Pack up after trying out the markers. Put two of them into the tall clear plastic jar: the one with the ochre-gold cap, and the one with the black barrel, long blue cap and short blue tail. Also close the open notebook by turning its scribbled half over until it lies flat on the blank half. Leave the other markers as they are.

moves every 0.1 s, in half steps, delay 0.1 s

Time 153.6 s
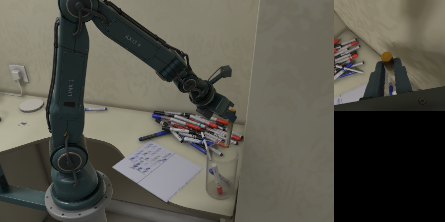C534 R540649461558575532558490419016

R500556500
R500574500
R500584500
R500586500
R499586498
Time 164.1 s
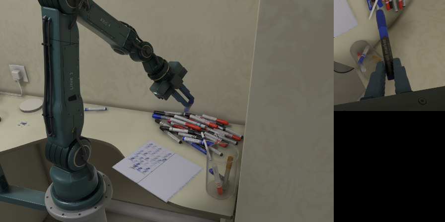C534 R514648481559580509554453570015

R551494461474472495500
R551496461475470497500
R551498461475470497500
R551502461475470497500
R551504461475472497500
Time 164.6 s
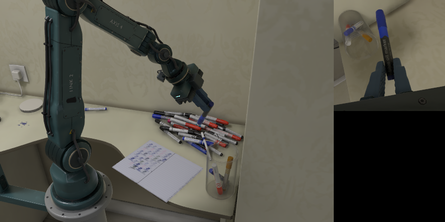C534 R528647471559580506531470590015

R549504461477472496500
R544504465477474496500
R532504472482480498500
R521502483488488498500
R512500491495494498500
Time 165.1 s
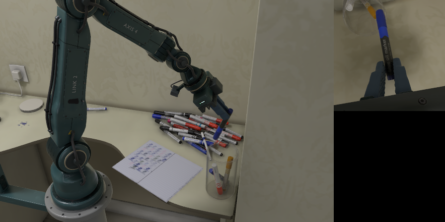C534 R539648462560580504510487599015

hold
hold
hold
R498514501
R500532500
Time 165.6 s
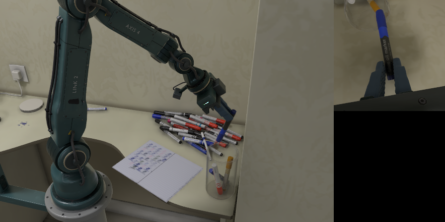C534 R539649461561579504508488599015

R500556500
R500572500
R498580501
R498584501
R500580500
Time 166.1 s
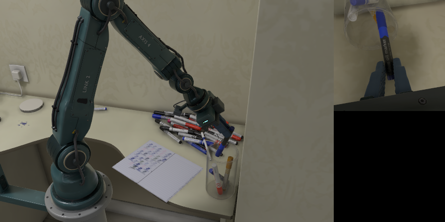C534 R539667462561579504508488599015

R499576498
R500568500
R500556500
R500538500
R500524500501500502510
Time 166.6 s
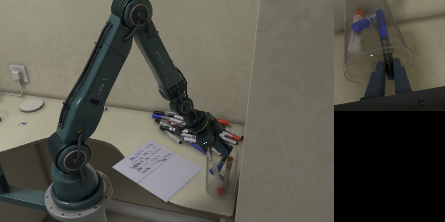C534 R539683462561579504508488599015

R500510500501500502508
hold
hold
hold
hold
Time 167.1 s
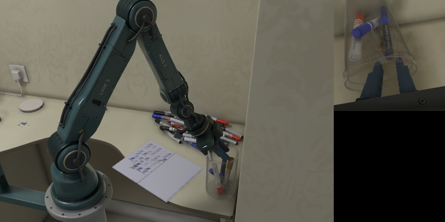C534 R539685462560580505508488599023

hold
hold
hold
hold
hold
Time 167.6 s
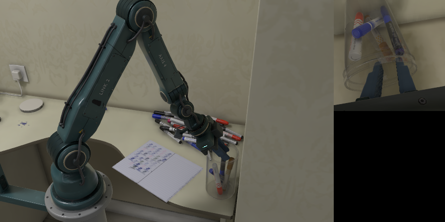C534 R539685462560580505508488599023

hold
hold
hold
hold
R496488500
R489474500
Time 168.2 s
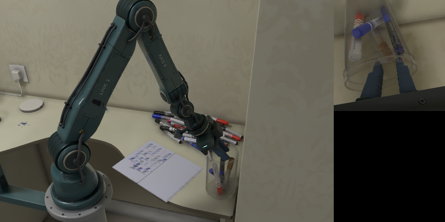C534 R539684462560580504508488599023

R475458503502504499500
R462448508506510498500
R445450518511520496500
R432464525515526494500
R424476532517530493500
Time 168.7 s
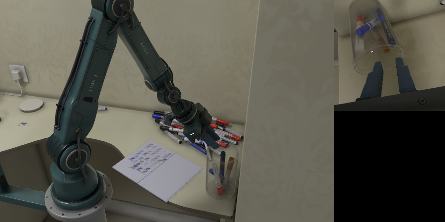C534 R528673465563578503520481596023

R421486535519532493503
R423496539520532492500
R426506542520532492505
R427514544520532492500
R428520548520532492500
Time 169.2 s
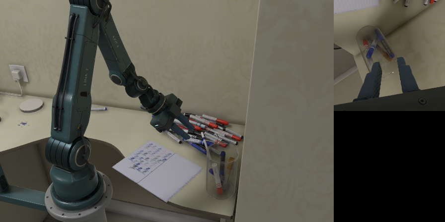C534 R508672475568573497543463582028

R428526548522532491500
R432528546522532491504
R431530544522532491500
R431532542522532489500
R425532538523530489500
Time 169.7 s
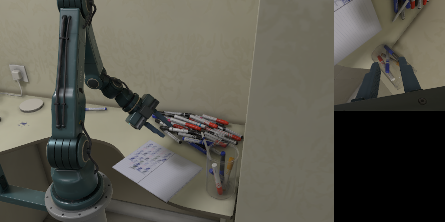C534 R489679487573568491560444558032

R425532534523530489504
R426530529523530489500
R422530526523530489500
R420530521523528489500
R419530517523528489504
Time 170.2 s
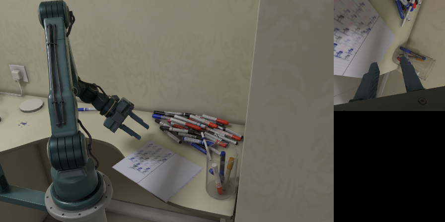C534 R469687495577562485564428527036

R419530513523528487500
R419532513523528487500
R418536511525526486500
R421538507525526486500
R431546504525526486500
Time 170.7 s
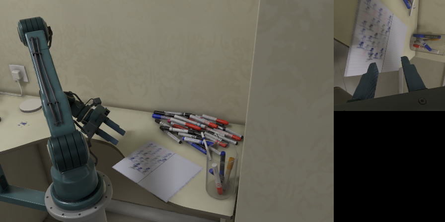C534 R447696497580556478556418495040

R445554502525526486500
R466564501523526487500
R486568497521522487500
R500556496517516489500
R507538495512510493500
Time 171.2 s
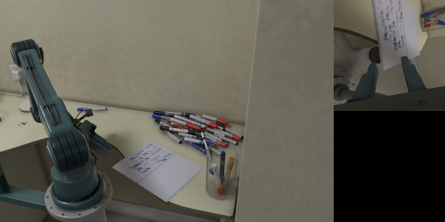C534 R440711497582551472542415469040

R506518498506506498500
hold
hold
hold
R509504496
R519510493
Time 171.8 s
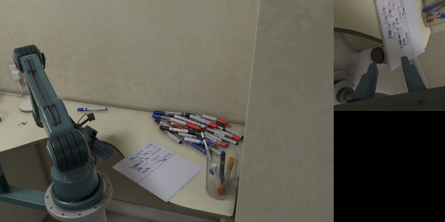C534 R440714497581550471540415465040

R532520489
R544528485
R548524481
R545514482
R531494486501502502500
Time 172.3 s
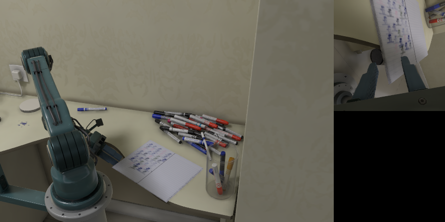C534 R449719494581550471540415466040

R519474488502504506500
R512456491504506511500
R509448490507508517500
R510448487512508525500
R513450484516508530495
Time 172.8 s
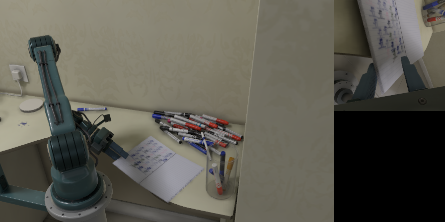C534 R455710490574559469547421460040

R519454482517508532500
R521458481517508532489
R522462479518508534500
R525466475518506534494
R528470474516506535500
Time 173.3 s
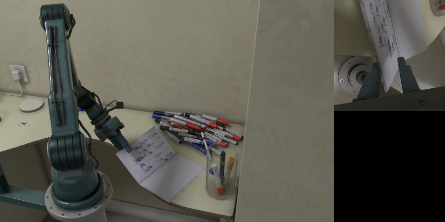C534 R459700486554581476562442447029

R530476473516506535496
R531480470516504535500
R532482468516504535503
R535488469516502535500
R535492469515502533509
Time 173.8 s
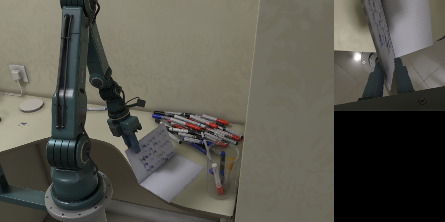C534 R468693477521597488574476437020

R536500466516502530500
R539506468519500527500
R541514467520500524511
R542522464520500524500
R542532464521500522509
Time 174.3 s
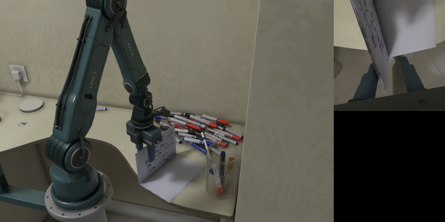C534 R478694469496600505576506435039

R544544463523500521500
R542552464521502522500
R535556469518502519500
R530558473514500514500
R526554479507500508500
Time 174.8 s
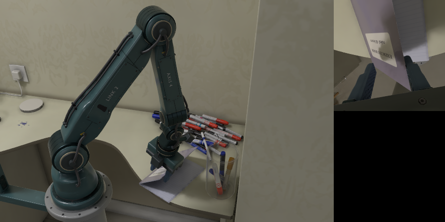C534 R488707460478595523572532438048

R523542482503500503500
R525526482
R525512482
R521504487
R514502492
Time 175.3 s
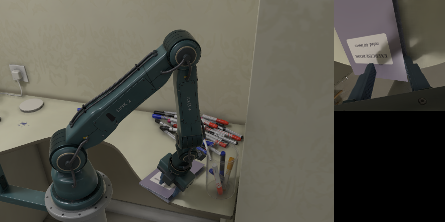C534 R494715455475593526571536439048

hold
hold
hold
R501488502
R501474504500500500508
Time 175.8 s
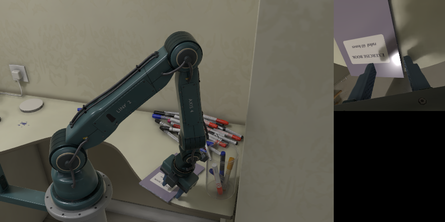C534 R495715455475593526571536439048

R499456509
R496440512500500500530
R492430518
R490426523500500500528
R487428527
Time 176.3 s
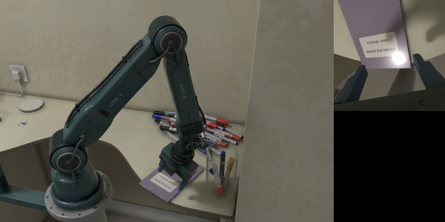C534 R494701458476594526571535439088

R486436525501500502511
R488452520
R494468513
R498484507
hold
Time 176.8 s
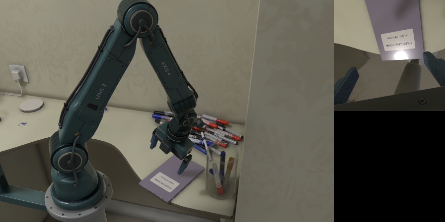C534 R492687463475593526571536439110

hold
hold
hold
hold
hold
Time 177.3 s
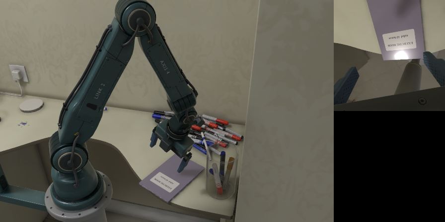C534 R492687463475593526571536439110

hold
hold
hold
hold
hold
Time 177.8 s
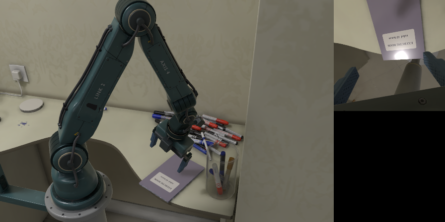C534 R492687463475593526571536439110

done
